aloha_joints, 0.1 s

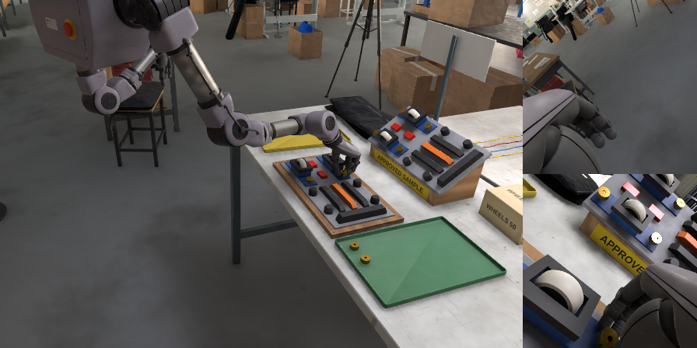R joints 15 16 66 -3 -48 28, 553 -459 44, 1 -3 -100, 89 -45 2, 17, tips 15 31 124, 22 62 125, 5 63 125, -12 42 56, -28 40 51. L joints 3 -8 119 -28 -89 28, 441 301 217, 0 0 -100, -79 -61 0, 60, tips 15 -9 124, 24 -84 125, 5 -84 125, -11 -40 66, -27 -38 60. Torso joints 597. Base. Camera -609 -1061 773, 67 55 -50, 64 -76 2
[0.047, -0.141, 2.074, -0.497, -1.556, 0.482, 0.62, 0.015, -0.009, 0.124, 0.024, -0.084, 0.125, 0.005, -0.084, 0.125, -0.011, -0.040, 0.066, -0.027, -0.038, 0.060, 0.266, 0.279, 1.156, -0.049, -0.837, 0.492, 0.17, 0.015, 0.031, 0.124, 0.022, 0.062, 0.125, 0.005, 0.063, 0.125, -0.012, 0.042, 0.056, -0.028, 0.040, 0.051, 0.597, 0.000, 0.000, 0.000]

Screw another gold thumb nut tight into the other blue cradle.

[0.047, -0.140, 2.074, -0.496, -1.557, 0.482, 0.62, 0.015, -0.009, 0.124, 0.024, -0.084, 0.125, 0.005, -0.085, 0.125, -0.011, -0.040, 0.065, -0.027, -0.038, 0.060, 0.265, 0.280, 1.163, -0.048, -0.843, 0.492, 0.04, 0.015, 0.030, 0.124, 0.022, 0.063, 0.125, 0.005, 0.063, 0.124, -0.012, 0.041, 0.056, -0.027, 0.040, 0.051, 0.597, 0.000, 0.000, 0.000]
